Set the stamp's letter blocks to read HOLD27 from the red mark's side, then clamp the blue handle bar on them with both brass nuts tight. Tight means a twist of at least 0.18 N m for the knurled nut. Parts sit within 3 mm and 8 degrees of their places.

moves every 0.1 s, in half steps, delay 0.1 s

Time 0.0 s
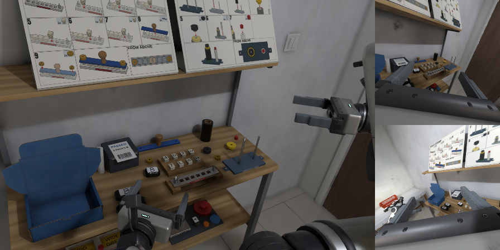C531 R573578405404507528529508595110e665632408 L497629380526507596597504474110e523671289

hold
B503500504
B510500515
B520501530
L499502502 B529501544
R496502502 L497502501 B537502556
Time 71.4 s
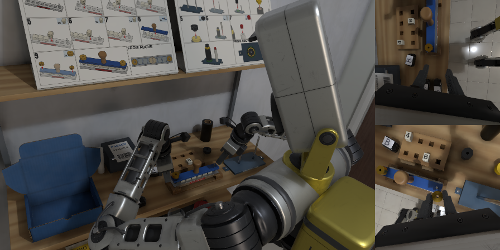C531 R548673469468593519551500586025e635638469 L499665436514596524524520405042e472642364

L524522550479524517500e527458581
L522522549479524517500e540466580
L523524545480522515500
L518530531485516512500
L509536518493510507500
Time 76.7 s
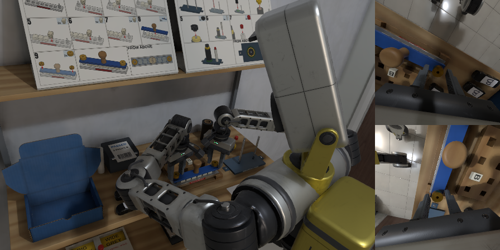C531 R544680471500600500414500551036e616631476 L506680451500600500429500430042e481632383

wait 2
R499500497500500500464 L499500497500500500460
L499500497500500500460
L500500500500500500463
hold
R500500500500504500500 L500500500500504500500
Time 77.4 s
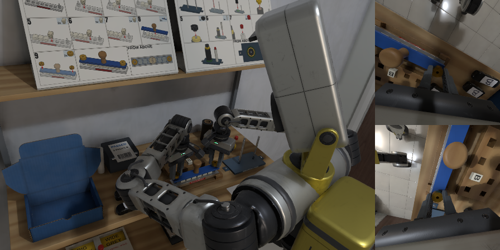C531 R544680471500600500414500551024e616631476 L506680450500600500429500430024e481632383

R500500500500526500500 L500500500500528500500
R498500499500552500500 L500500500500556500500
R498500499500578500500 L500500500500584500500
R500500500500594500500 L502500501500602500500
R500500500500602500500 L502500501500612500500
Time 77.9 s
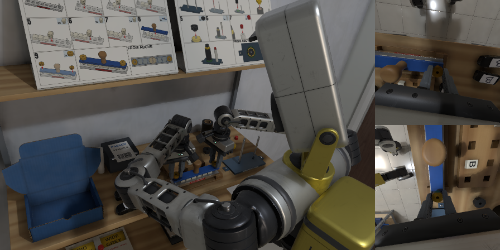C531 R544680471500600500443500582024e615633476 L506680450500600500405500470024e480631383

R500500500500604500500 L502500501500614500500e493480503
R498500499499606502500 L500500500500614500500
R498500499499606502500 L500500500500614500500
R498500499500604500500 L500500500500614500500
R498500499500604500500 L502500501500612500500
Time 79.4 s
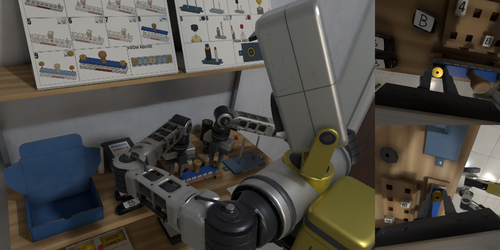C531 R544680471500600500574500432024e614639473 L506680450500600500596500529024e477620384

R500500500500538500500 L500500500500542500500
R500500500500514500500 L500500500500516500500
hold
hold
R500500500500500500510 L500500500500500500510
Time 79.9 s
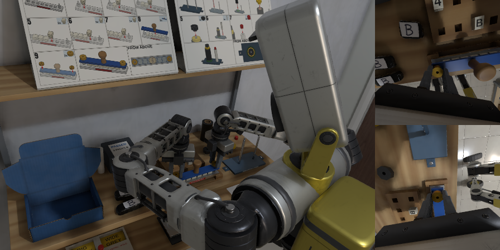C531 R544680471500600500561500421024e614640472 L506680450500600500600500509024e477620384

R500500500500500500509 L500500500500500500509
hold
hold
R500500500500496500500 L500500500500494500500
R500500500500474500500 L500500500500474500500
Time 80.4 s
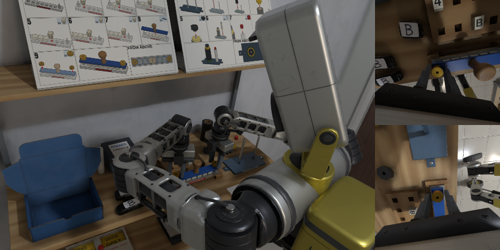C531 R544680471500600500562500421033e614640472 L506680450500600500599500511033e477620384

R500500500500448500500 L500500500500448500500
R500500500500422500500 L500500500500422500500
R500500500500404500500 L500500500500404500500e500502500
R500500500500396500500 L500500500500396500500
R500500500500396500500 L500500500500394500500
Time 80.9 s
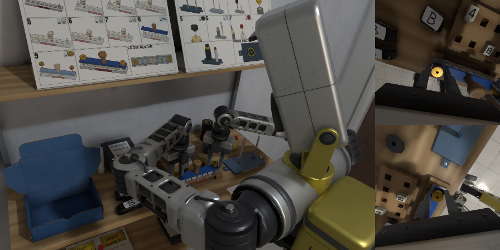C531 R544680471500600500596500472033e615637474 L506680450500600500575500566033e478621384

R500500500500396500500 L500502500500394500500
R500500500500394500500 L500500500500396500500
R500500500500394500500 L500500500500396500500
R500500500500394500500 L500500500500394500500e502504501
R500500500500394500500 L500500500500394500500
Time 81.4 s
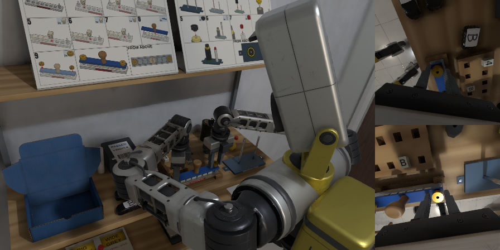C531 R544680471500600500571499570033e615632476 L506680450500600500478500598033e478624384

R500500500500394500500 L500498500500394500500
R500500500500396500500 L500500500500396500500
R500498500499396502500 L500502500498396499500
R500500500500394500500 L500500500498394499500
R500500500500394500500 L500500500500394500500e504510501
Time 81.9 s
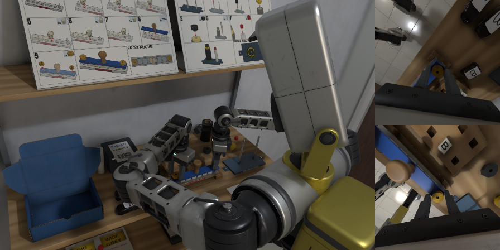C531 R544680471500600500483500599033e616629477 L506680450500600500407500538033e479628383

R500500500500394500500 L500500500500394500500
R500500500500394500500 L500500500500394500500
R500500500500394500500 L500500500500394500500
R500500500500396500500 L500502500500396500500e506512499
R500500500500396500500 L500500500500396500500
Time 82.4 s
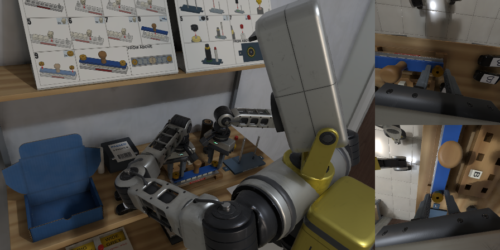C531 R544680471500600500414500550033e616627478 L506680450500600500412500453033e480631383

R500500500500394500500 L500500500500394500500
R500500500500394500500 L500500500500394500500
R500500500500398500500 L500500500500398500500
R500500500501412498500 L500500500500412500500e506510502
R500500500501432498500 L501500498500432500500
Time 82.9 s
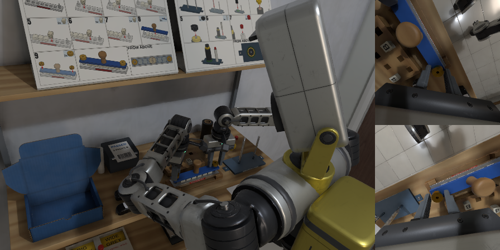C531 R544680471500600500411500454033e616624478 L506680450500600500493500400033e483635383

R500500500500460500500 L500500500500462500500
L500500500500486500500
R500500500
R500500500500502500467 L500500500500500500467
hold
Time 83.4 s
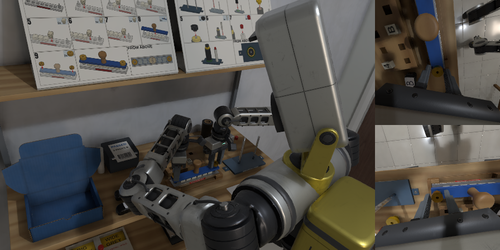C531 R544680471500600500421500439031e616624479 L506680450500600500510500401032e483636383

hold
hold
R500500500500504500500 L502500501500506500500
R500500500500526500500 L502500501500526500500
R500500500500552500500 L502500501500552500500
R500500500500578500500 L500500500500578500500
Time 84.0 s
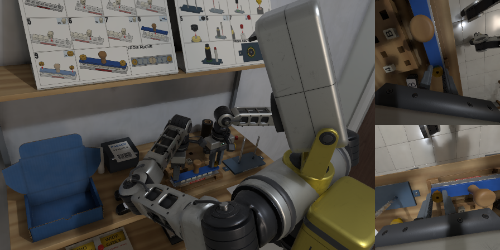C531 R544680471500600500411500455024e616624478 L506680450500600500491500400024e483635383

R498500499500594500500 L500500500500596500500
R498500499500602500500 L500500500500604500500
R498500499499606502500 L500500500500606500500e491478503
R500500500499606502500 L500500500500606500500
R500500500499606502500 L500500500500606500500
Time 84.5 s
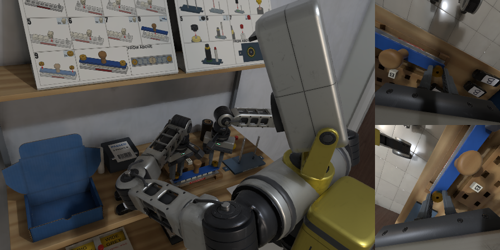C531 R544680471500600500410500544024e616627478 L506680450500600500415500447024e480631383

R498500499499606502500 L500500500500604500500
R498500499500606500500 L500500500500604500500
R498500499500606500500e500502500 L500500500500606500500
R498500499499606502500 L500500500500606500500
R500500500499604502500 L500500500500606500500e495482504
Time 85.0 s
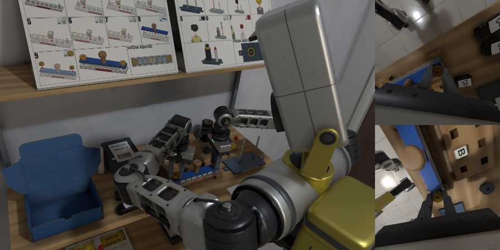C531 R544680471500600500476500597024e615628477 L506680450500600500405500531024e479628383

R500500500500604500500 L500500500500606500500
R498500499500606500500 L500500500500606500500
R498500499500606500500 L500500500500604500500
R498500499502606501500 L500500500500604500500
R500500500500606500500 L500500500500606500500e496482502
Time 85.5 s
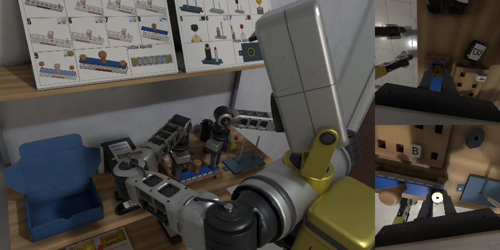C531 R544680471500600500566500575024e615631476 L506680450500600500471500596024e478625384

R500500500500606500500 L500500500500606500500
R500500500500606500500 L500500500500606500500
R498500499500604500500 L500500500500606500500
R498500499500604500500 L500500500500606500500
R500500500500606500500 L500500500500606500500
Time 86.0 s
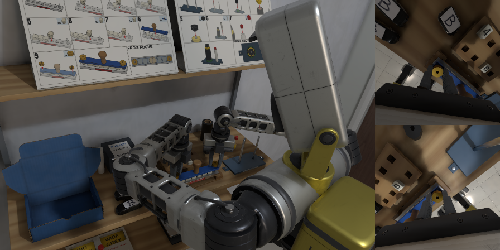C531 R544680471500600500598500479024e615636474 L506680450500600500570500572024e478621384

R500500500500604500500 L500500500500602500500
R500500500500588500500 L500500500500588500500
R500500500500568500500 L500500500500568500500e499490502
R500500500500540500500 L500500500500540500500
hold
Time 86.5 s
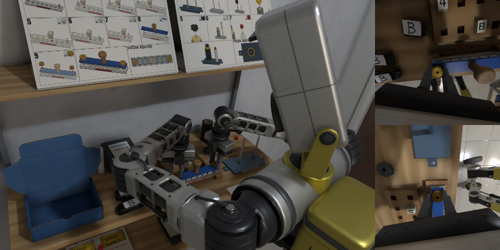C531 R544680471500600500563500422024e615639473 L506680450500600500599500512024e477620385

hold
hold
R500500500500500500510 L500500500500500500510
R500500500500500500509 L500500500500500500509
hold
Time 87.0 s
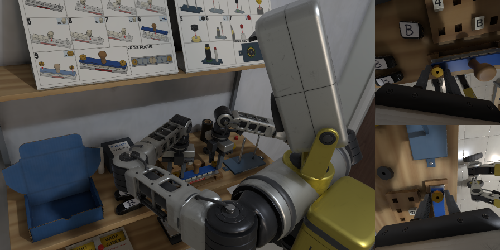C531 R544680471500600500561500420034e615639473 L506680450500600500600500510034e477620385

hold
R500500500500486500500 L500500500500486500500
R500500500500460500500 L500500500500462500500
R500500500500434500500 L500500500500434500500
R500500500500412500500 L500500500500412500500
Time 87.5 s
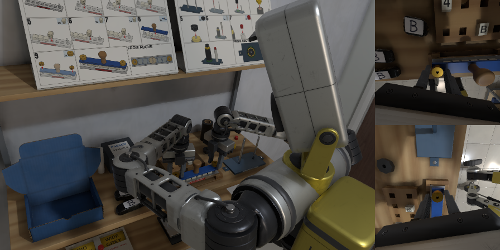C531 R544680471500600500575500434033e615638473 L506680450500600500596500528033e477620385

R500500500500400500500 L500500500500400500500e499504497
R500500500500396500500 L501502498500394500500
R500498500500394500500 L500500500500394500500
R500500500500394500500 L500500500500394500500
R500500500500394500500 L500500500500394500500
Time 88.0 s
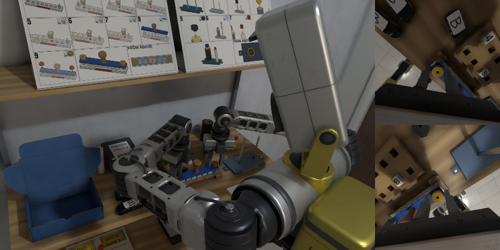C531 R544680471500600500596500529033e615634475 L506680450500600500526500597033e478623384

R500500500500396500500 L503500499500396500500e502504501
R500500500500396500500 L500500500500396500500
R500500500500394500500 L499500502500394500500
R500500500500394500500 L500502500500394500500
R500498500500394500500 L500500500500394500500
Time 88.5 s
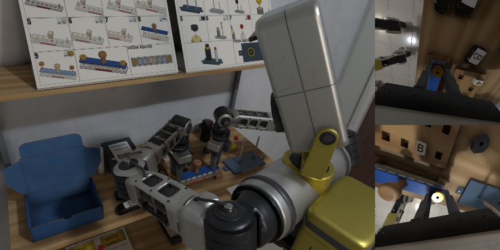C531 R544680471500600500540500592033e615631476 L506680450500600500443500582033e478625384

R500500500500394500500 L501500498500394500500
R500500500500394500500 L500500500500394500500
R500500500500396500500 L500500500500396500500e504508501
R500500500500396500500 L500500500500396500500
R500500500500394500500 L500500500500394500500
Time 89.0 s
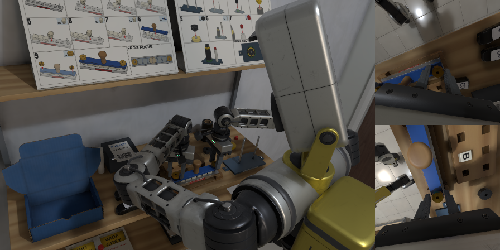C531 R544680471500600500447500585033e616628477 L506680450500600500400500500033e479628383

R500500500500394500500 L500500500500394500500
R500500500500394500500 L500500500500396500500
R500500500498396499500 L500500500500396500500e506512499
R500500500498396499500 L500500500500394500500
R499500502500394500500 L500500500500394500500
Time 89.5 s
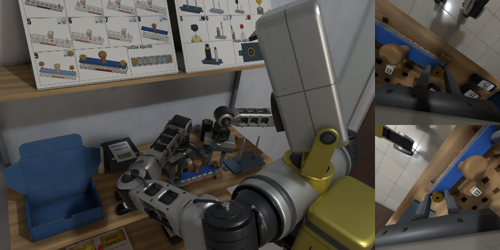C531 R544680471500600500400500505033e616625478 L506680450500600500443500418033e481632383

R500500500500404500500 L500500500500404500500
R500500500500420500500 L500500500500420500500
R500500500500446500500 L500500500500446500500e501506498
R500500500500474500500 L500500500500476500500
L500500500500494500500
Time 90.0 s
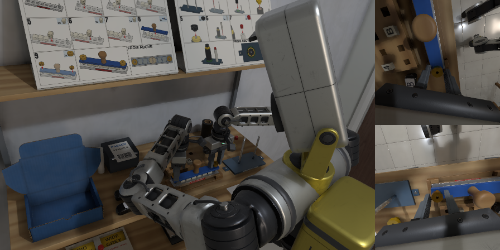C531 R544680471500600500420500440033e616623479 L506680450500600500509500400033e483636383

hold
R500500500500502500467 L500500500500500500467
hold
hold
L500500500
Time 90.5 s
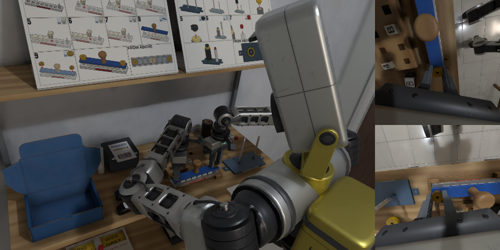C531 R544680471500600500421500439024e616623479 L506680450500600500510500401024e483636383

R501500498500514500500 L500500500500514500500
R501500498500538500500 L500500500500540500500
R500500500500566500500 L500500500500566500500
R500500500500588500500 L500500500500588500500
R500500500500600500500 L500500500500600500500
